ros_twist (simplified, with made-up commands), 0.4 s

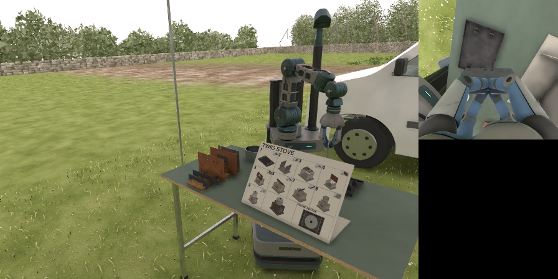R 462 112 1011, -2 -2 -100, 41 -91 1, 3, tips 0 -11 156, 11 0 156, 0 11 156, -11 0 156. Base. Camera 1747 -310 1479, -94 -12 -32, -11 99 -5

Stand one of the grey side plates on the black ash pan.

twist: {linear: {x: 0.048, y: 0.222, z: -0.087}, angular: {x: -0.03, y: 0.01, z: -0.54}}
gripper: {position: 0.000}
thumb: {thumb_x: 0.000, thumb_y: 0.000, thumb_z: 0.000}
index: {index_x: 0.000, index_y: 0.000, index_z: 0.000}
middle: {middle_x: 0.000, middle_y: 0.000, middle_z: 0.000}
ring: {ring_x: 0.000, ring_y: 0.000, ring_z: 0.000}
cmd_vel: {linear: {x: 0.000, y: 0.000}, angular: {z: 0.000}}
